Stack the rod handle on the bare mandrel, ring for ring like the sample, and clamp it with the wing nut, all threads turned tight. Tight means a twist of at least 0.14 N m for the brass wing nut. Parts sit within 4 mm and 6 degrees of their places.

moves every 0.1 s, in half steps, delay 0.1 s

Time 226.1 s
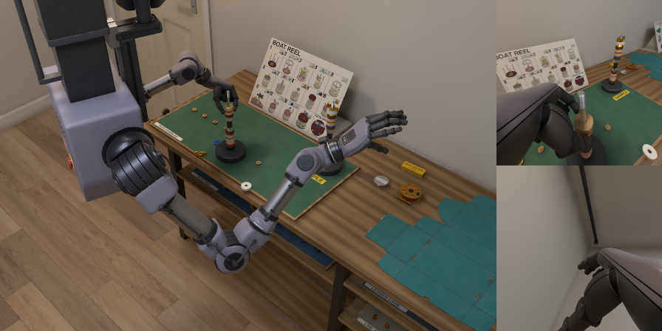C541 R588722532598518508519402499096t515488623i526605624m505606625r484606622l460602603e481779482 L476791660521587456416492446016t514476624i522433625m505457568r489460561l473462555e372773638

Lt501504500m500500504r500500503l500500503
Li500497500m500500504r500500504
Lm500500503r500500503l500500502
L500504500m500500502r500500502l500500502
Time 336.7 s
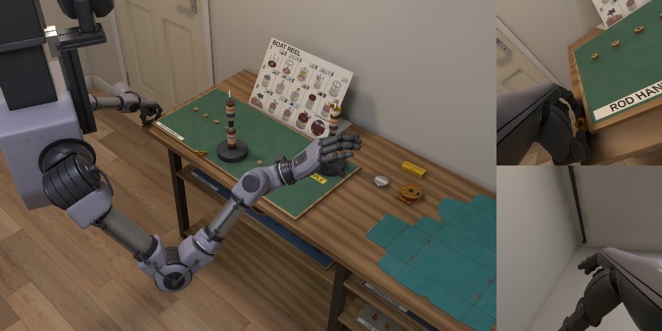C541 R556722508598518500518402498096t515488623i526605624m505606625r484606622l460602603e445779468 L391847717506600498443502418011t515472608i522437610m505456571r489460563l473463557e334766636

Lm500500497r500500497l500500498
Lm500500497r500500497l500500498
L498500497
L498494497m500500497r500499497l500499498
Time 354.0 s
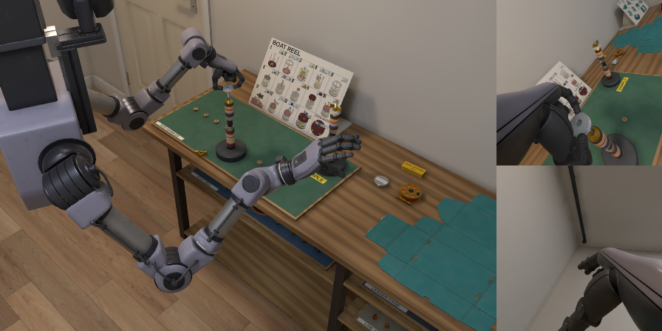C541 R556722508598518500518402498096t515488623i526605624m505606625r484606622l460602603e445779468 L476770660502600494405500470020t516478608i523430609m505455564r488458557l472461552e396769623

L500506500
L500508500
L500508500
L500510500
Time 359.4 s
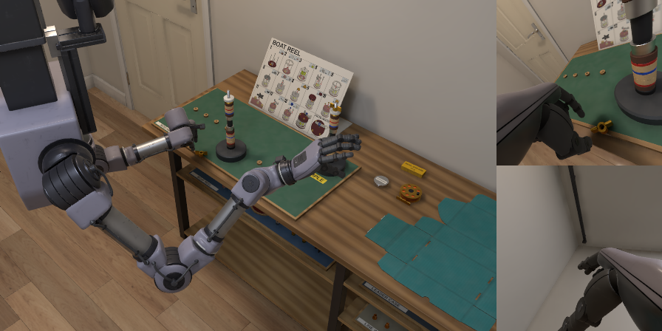C541 R556722508598518500518402498096t515488623i526605624m505606625r484606622l460602603e445779468 L441828656509600501502501400020t515478624i523429625m505457574r489460566l473462560e366792589

hold
L500500500
hold
hold
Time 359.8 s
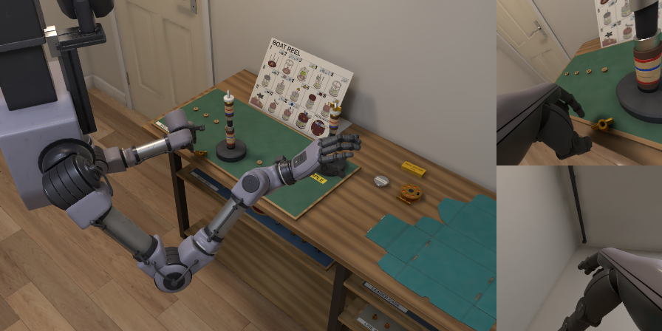C541 R556722508598518500518402498096t515488623i526605624m505606625r484606622l460602603e445779468 L440829655509600502504501400020t515478624i523429625m505457574r489460566l473462560e366793588

hold
L506502501
L512504504
L525510507
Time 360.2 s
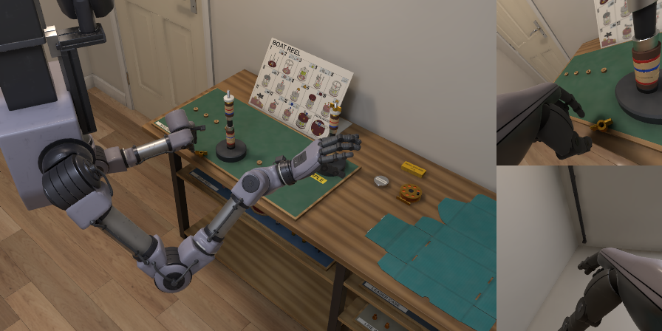C541 R556722508598518500518402498096t515488623i526605624m505606625r484606622l460602603e445779468 L441829656509600502503501400020t515478624i523429625m505457574r489460566l473462560e367792588

L531518510501498502500
L527526508
L516530506
L507530503
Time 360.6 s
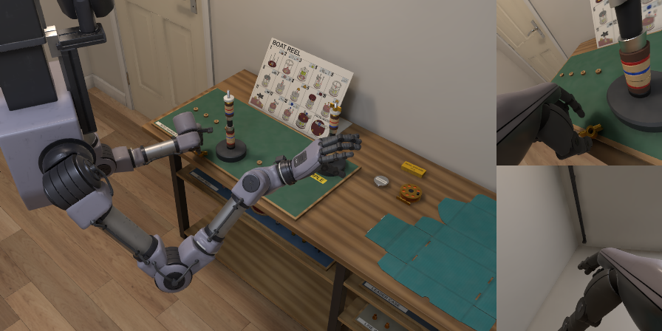C541 R556722508598518500518402498096t515488623i526605624m505606625r484606622l460602603e445779468 L446834657508600502504502400020t515478624i523429625m505457574r489460566l473462560e373792589

L504524502t500499500i500501500
L503514500500500497500
L500508500t500494499i499505499m500500499r500500499l500500499
L498504501t500499500i500501500m500500499r500501500l500501500
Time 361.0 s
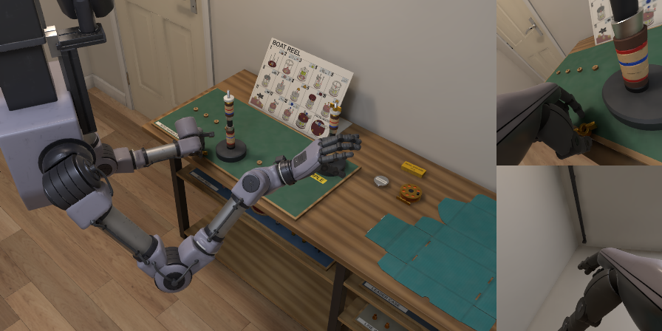C541 R556722508598518500518402498096t515488623i526605624m505606625r484606622l460602603e445779468 L447838657509600502504502400018t515477624i523430625m505457574r489460566l473462560e374791589

L498502501m500499500r500500501l500501500
Lt500495499i499504499m500500499r500500499l500500499
Lt500500501i500500501m500500501r500499500l500499500
Lt500497501i500503501
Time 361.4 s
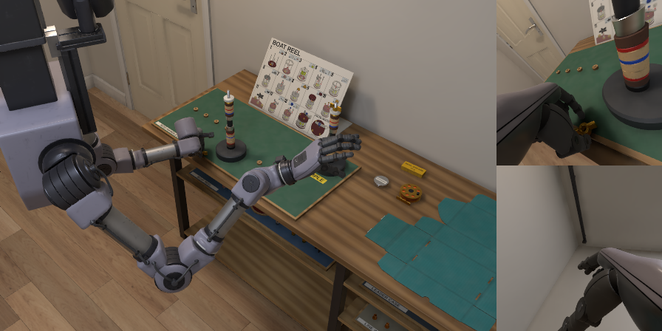C541 R556722508598518500518402498096t515488623i526605624m505606625r484606622l460602603e445779468 L447839658509600502504502400015t515475624i522432625m505456574r489460566l473463559e373791589

L500500500t500497501i500503501
Lt500494500i499506500
Lt500494500i499507500
Lt500494500i499507500
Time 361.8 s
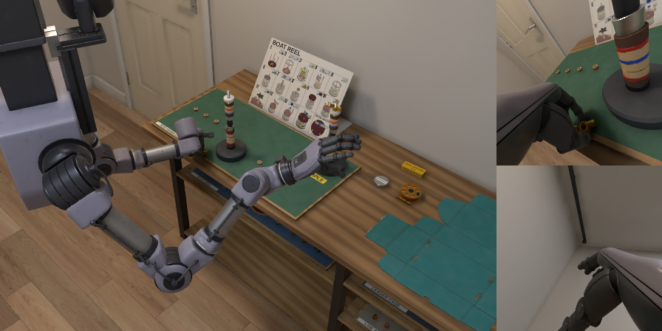C541 R556722508598518500518402498096t515488623i526605624m505606625r484606622l460602603e445779468 L447839658509600502504502400008t515470625i522437626m505456575r489459566l473462559e373791589

Lt500496499i499505499
Lt501491497i499509496m500500498r500500498l500500498
Lt502485495i499514494m500500497r500500497
Lt503484495i499514494m500500497r500500497l500500497
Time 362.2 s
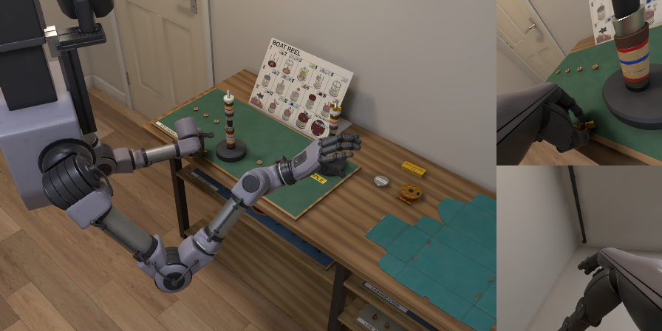C541 R556722508598518500518402498096t515488623i526605624m505606625r484606622l460602603e445779468 L447839658509600502504502400005t514469625i522440626m505456573r489459565l473462558e373791589

Lt503487496i499511496m500500497r500500497
Lt503493498i499507498m500500497r500500497l500500498
Lt503494498i500506498m500500497r500500497l500500498
Lm500500497r500500497l500500498
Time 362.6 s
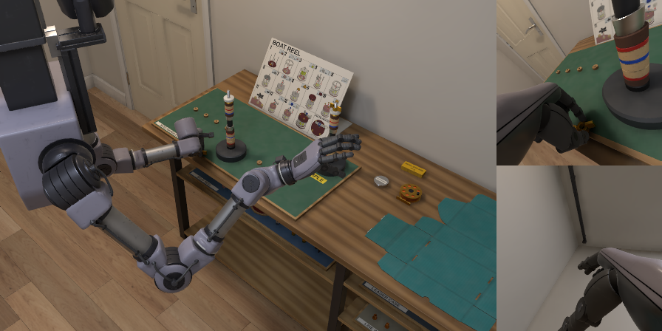C541 R556722508598518500518402498096t515488623i526605624m505606625r484606622l460602603e445779468 L447839658509600502504502400005t514468624i522440626m505456569r489459561l473462556e373791589

Lm500500497r500499498l500499498
L500498500m500500497
L502490499
L502478499
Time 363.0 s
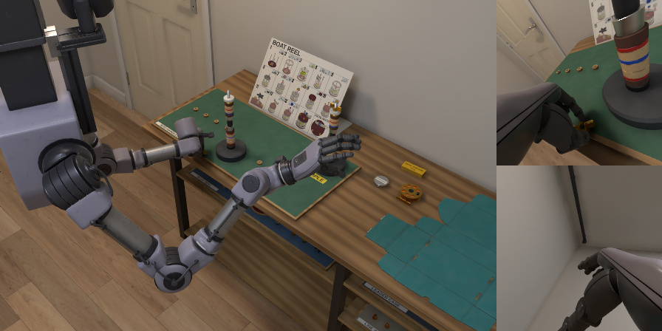C541 R556722508598518500518402498096t515488623i526605624m505606625r484606622l460602603e445779468 L447838657509600502504502400005t515468624i522440626m505456566r488459559l473461553e373791589

L503456500
L505434504500502500500
L511416509500508500500
L515402514498512501500r500499499l500499499
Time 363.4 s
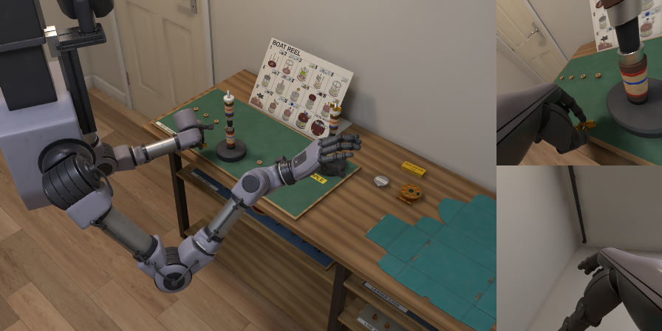C541 R556722508598518500518402498096t515488623i526605624m505606625r484606622l460602603e445779468 L448827658509600502503502400005t515468624i522440626m505456565r488458558l473461553e374791590

L519398516500516503500t501491498i499509497m500499499
L523398518498518501500t501490497i499510496r500499498l500499498
L523398518498520501500t502488497i499511496m500499498
L524396520500522500500t503487496i499512495
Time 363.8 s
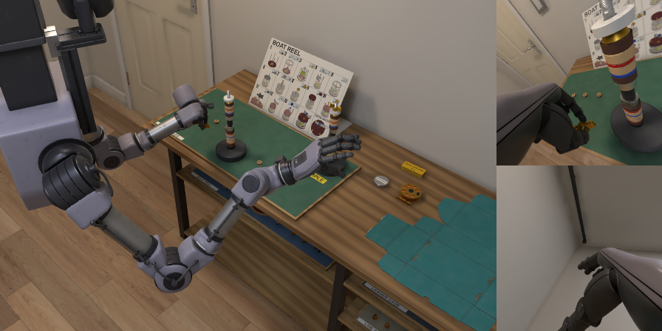C541 R556722508598518500518402498096t515488623i526605624m505606625r484606622l460602603e445779468 L452806661509600500491501400005t514468624i522440625m505455564r488457557l472460552e379789596

L525398519500524500500t503486496i499513495
L529400517500524500500
L531400517500524500500
L535402515499526498500
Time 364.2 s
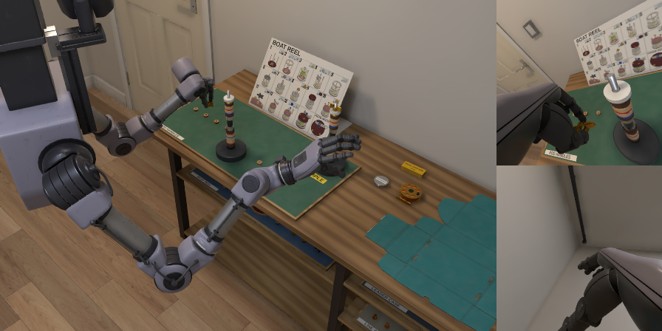C541 R556722508598518500518402498096t515488623i526605624m505606625r484606622l460602603e445779468 L457787665509600499476501403005t514468624i522441625m505455563r488457556l472460551e387783606

L537412508500524497500
L538428503500522497500
L538448495499518498500
L536468492499512498500
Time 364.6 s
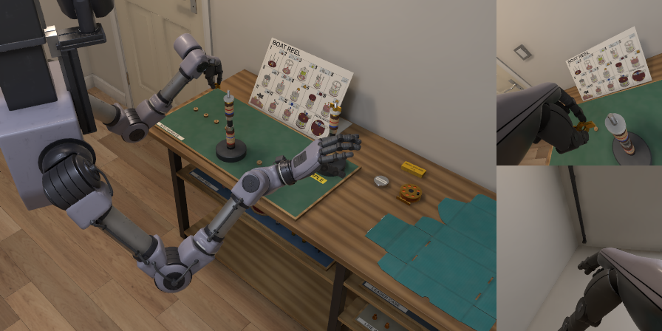C541 R556722508598518500518402498096t515488623i526605624m505606625r484606622l460602603e445779468 L466766666510599497457502410005t514468624i522441625m505455563r488457556l472460551e398774613

L526488489t503490497i499509497r500500499
L516500489t503494499i499505499
L507504493m500500501r500500501l500500501
hold
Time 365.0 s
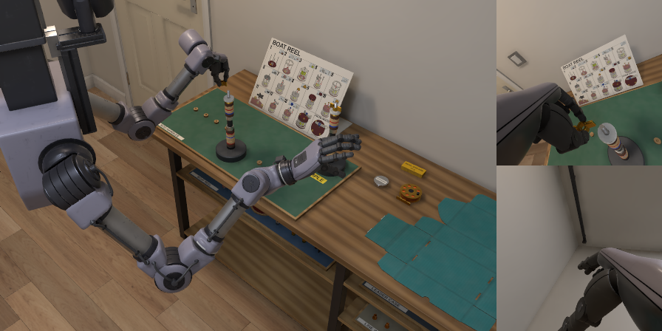C541 R556722508598518500518402498096t515488623i526605624m505606625r484606622l460602603e445779468 L471764664510599496454501411006t515468624i522439626m505455563r488457556l472460551e404771612

Lm500501502r500501502
hold
L502502499
L507502495
L511502492501500502500
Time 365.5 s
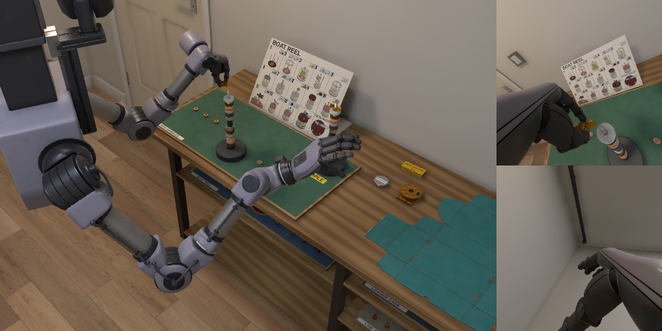C541 R556722508598518500518402498096t515488623i526605624m505606625r484606622l460602603e445779468 L471764664510599497454502411005t515468625i522439626m505456565r488458558l472460552e404771611

L517504486
L520504483503500500500
L519504485503500500500
L516504489501500502500
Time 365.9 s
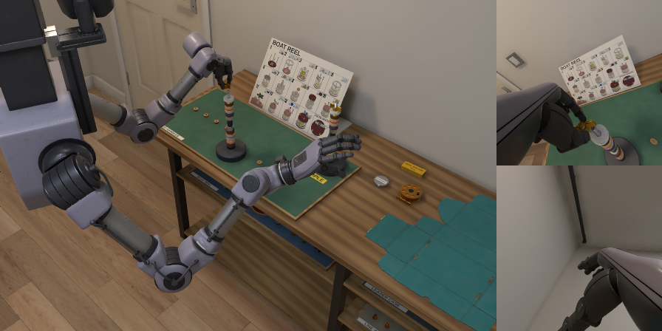C541 R556722508598518500518402498096t515488623i526605624m505606625r484606622l460602603e445779468 L474765661509600498454502411005t515468625i522439626m505456565r488458558l472460552e407771607

L508504494
L502504499
L500506500
L500508500
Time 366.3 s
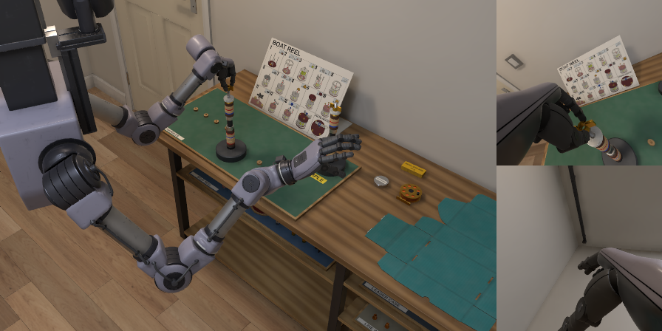C541 R556722508598518500518402498096t515488623i526605624m505606625r484606622l460602603e445779468 L476766660509600498454502411005t515468625i522439626m505456565r488458558l472460552e409771605

L500508500
L500508500
L500510500
L500514500
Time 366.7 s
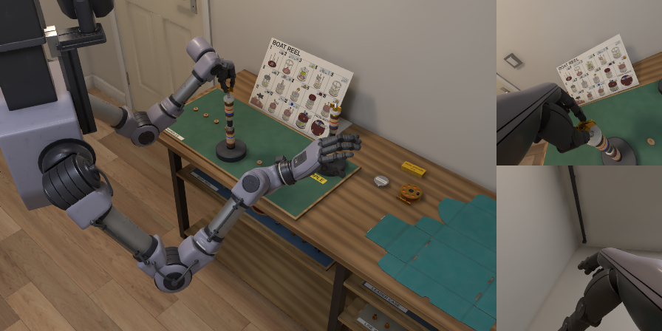C541 R556722508598518500518402498096t515488623i526605624m505606625r484606622l460602603e445779468 L476768660509600498454502411005t515468625i522439626m505456565r488458558l472460552e408771605

L500518500
L500520500
L500516500
L500510500
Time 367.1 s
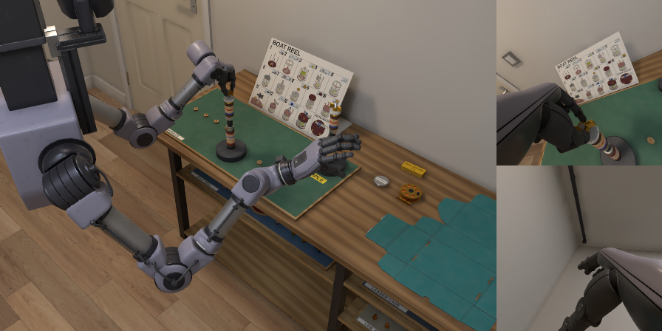C541 R556722508598518500518402498096t515488623i526605624m505606625r484606622l460602603e445779468 L476771660509600498454502411005t515468625i522439626m505456565r488458558l472460552e406773604

L500506500
hold
L500502500
hold
hold
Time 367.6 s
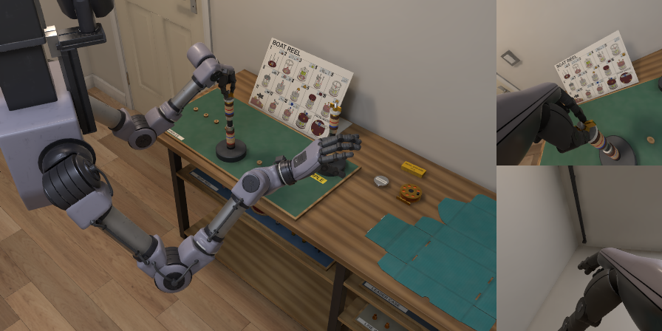C541 R556722508598518500518402498096t515488623i526605624m505606625r484606622l460602603e445779468 L476773660509600498454502411006t515469625i522439626m505456565r488458558l472460552e405774604

Lt500497499i500503499
Lt500501500i500501500
Li500499500
hold
Lt500501500i500499500
Li500498500
Lt500504500i500496500
Lt500503500
Lt500501500m500501504r500501504l500502503
Lm500500506r500501505l500501504
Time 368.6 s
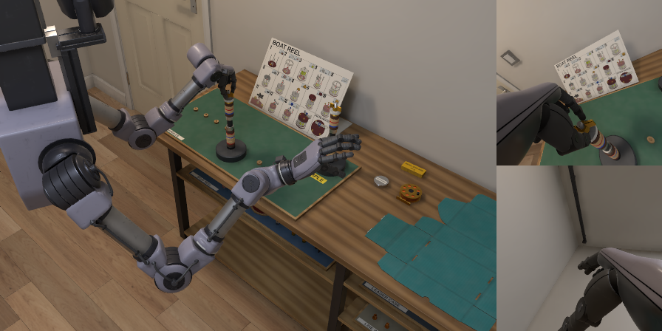C541 R556722508598518500518402498096t515488623i526605624m505606625r484606622l460602603e445779468 L476773660509600498454502411012t515473625i522435626m505456565r488458558l472460552e405774604

L498498501t500501500i500499500m500500506r500501506l500501505
L495492503m500500505r500501504l500501504
L496492498502500499500t500502500i500498500l500501503
L504496488505500494500t500503500i500497500m500500502r500500502
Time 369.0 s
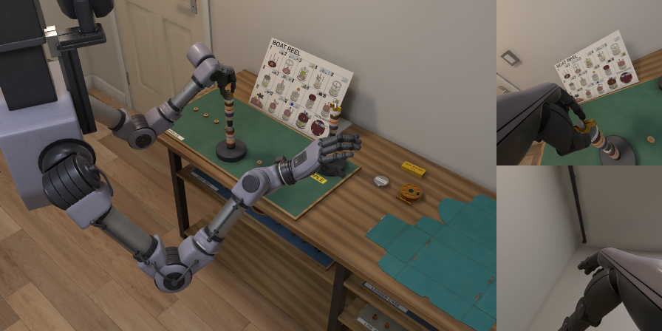C541 R556722508598518500518402498096t515488623i526605624m505606625r484606622l460602603e445779468 L476772660509600498454502411013t515474625i522434626m505457572r489460564l473462558e405774604

L508502473509500491500t500502500i500498500r500500501
L505506462510500493500t500504500i500496500
L496504459511500492500t500501500i500499500
L483506461511500492500t500504500i500496500
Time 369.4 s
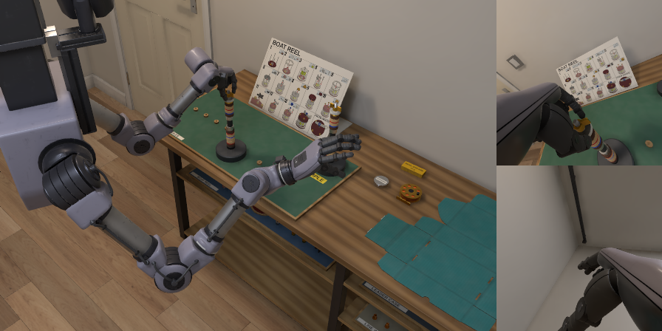C541 R556722508598518500518402498096t515488623i526605624m505606625r484606622l460602603e445779468 L477772655513599503454509412018t515476625i522430626m505457574r489460566l473462559e405776597

L468506468508500494500t500501499i500501499
L459504480t500504500i500499499
L459502497t500505500i500498499
L464500515
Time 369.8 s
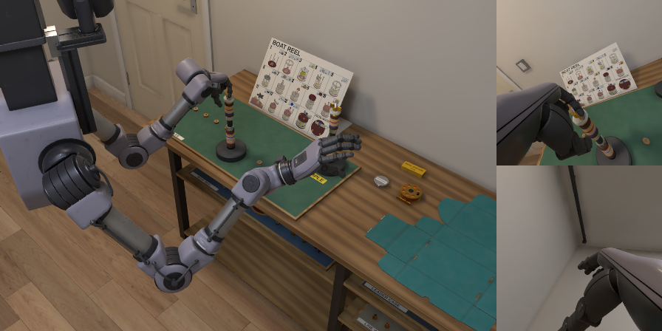C541 R556722508598518500518402498096t515488623i526605624m505606625r484606622l460602603e446779468 L472773649518598510455517412023t515479624i523425626m505457574r489460566l473462559e400782588

L473500528
L485500537
L499500540
L515500536
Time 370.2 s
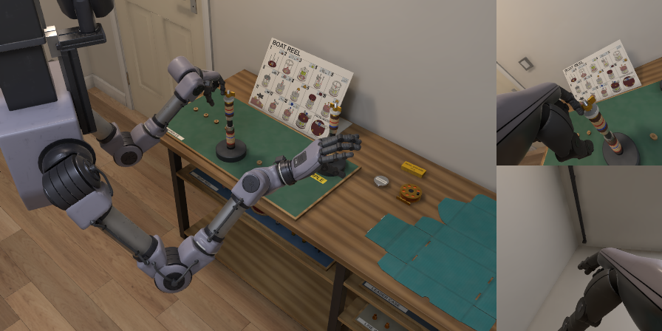C541 R556722508598518500518402498096t515488623i526605624m505606625r484606622l460602603e446779468 L466773652518598510455517412028t515484624i523424625m505457574r489460566l473462559e394783595

L528500527
L539500514i500497501
L540500499
L537500484
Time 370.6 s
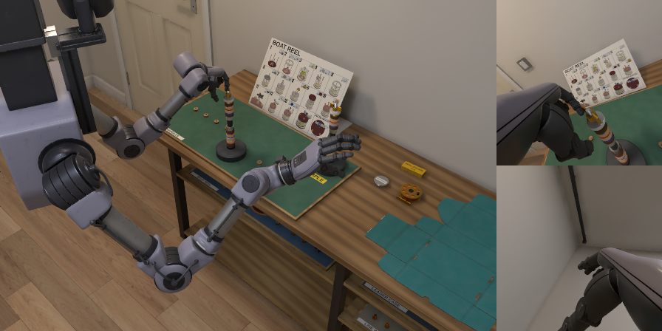C541 R556722508598518500518402498096t515488623i526605624m505606625r484606622l460602603e445779468 L470773659517598509455516412028t515484624i523424625m505457574r489460566l473462559e397780600

L527500472
L514502464
L498502462
L484502463i500502500
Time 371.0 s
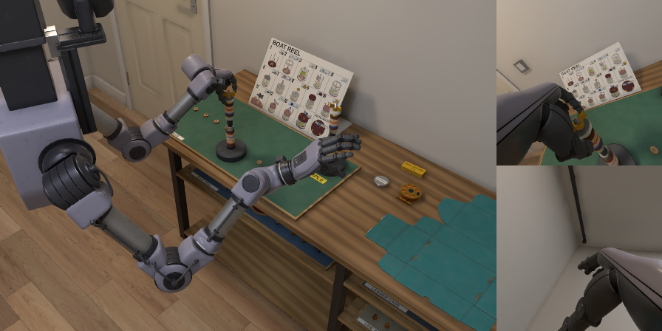C541 R556722508598518500518402498096t515488623i526605624m505606625r484606622l460602603e445779468 L476773654518598510455517412030t515484624i523421626m505457574r489460566l473462559e402779594

L473502472i500504499
L465502485
L461500500i499505499
L463500516i499505500
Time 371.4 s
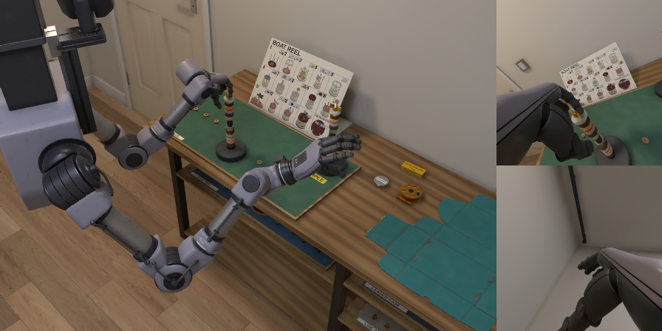C541 R556722508598518500518402498096t515488623i526605624m505606625r484606622l460602603e446779468 L471774648518598510455517412030t515484624i523421626m505457574r489460566l473462559e399782588

L472500529
L485500537
L499500540
L514500537i500498500
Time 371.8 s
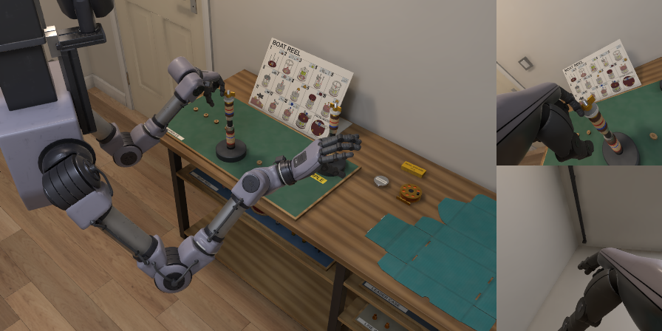C541 R556722508598518500518402498096t515488623i526605624m505606625r484606622l460602603e445779468 L466774653518598510455517412027t515484624i523427625m505457574r489460566l473462559e394783595

L528500527i500497500
L536500514i500496500
L539500500i500495500
L537500484i500495501
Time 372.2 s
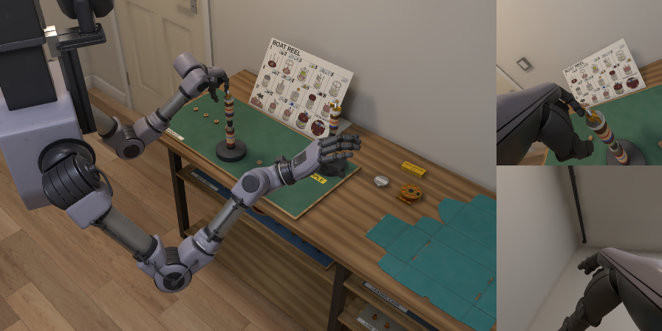C541 R556722508598518500518402498096t515488623i526605624m505606625r484606622l460602603e445779468 L470774659517598509455516412027t515484624i523427625m505457574r489460566l473462559e396781600

L529500472
L516500464i500497500
L505500469
L500500483i500501500
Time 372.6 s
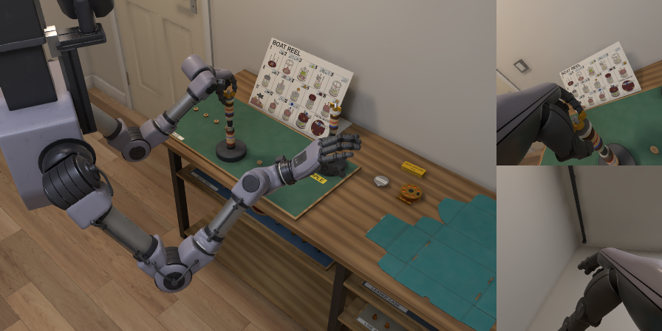C541 R556722508598518500518402498096t515488623i526605624m505606625r484606622l460602603e445779468 L476774654518598510455517412030t515484624i523420626m505457574r489460566l473462559e402779594

L499500496i500503500
Li500504500
Li499505500
L494500492i499505500
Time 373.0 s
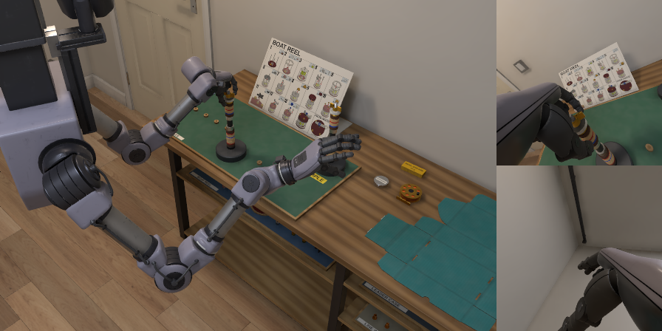C541 R556722508598518500518402498096t515488623i526605624m505606625r484606622l460602603e445779468 L476774652518598510455517412031t515484624i524420626m505457574r489460566l473462559e402780592

L483500480i499505499
L471502476
L464502484i499505499
L461500500
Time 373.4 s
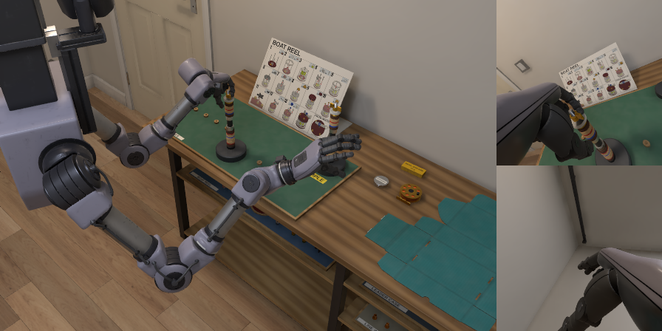C541 R556722508598518500518402498096t515488623i526605624m505606625r484606622l460602603e445779468 L473774649518598510455517412029t515484624i523423625m505457574r489460566l473462559e400781589

L463500516
L471500528
L484502536
L500500539i500498501
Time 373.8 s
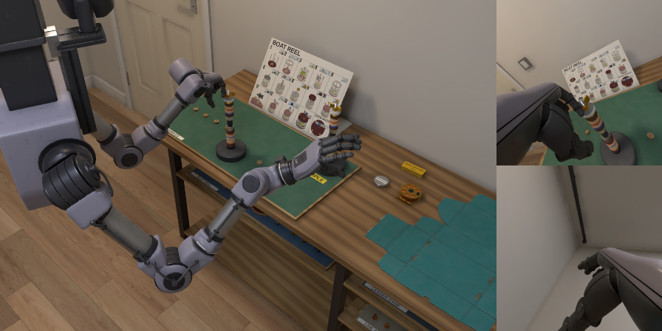C541 R556722508598518500518402498096t515488623i526605624m505606625r484606622l460602603e446779468 L467774651518598510455517412027t515484624i523427625m505457574r489460566l473462559e395784592

L516500537
L527500528i500496501
L536500516i500496500
L539500500i500495500
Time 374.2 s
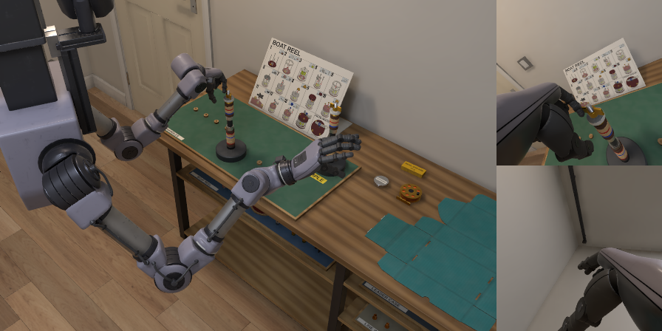C541 R556722508598518500518402498096t515488623i526605624m505606625r484606622l460602603e445779468 L468774659517598509455516412027t515484624i523427626m505457574r489460566l473462559e395782600

L537500484
L527500472i500496500
L516500464
L503500462
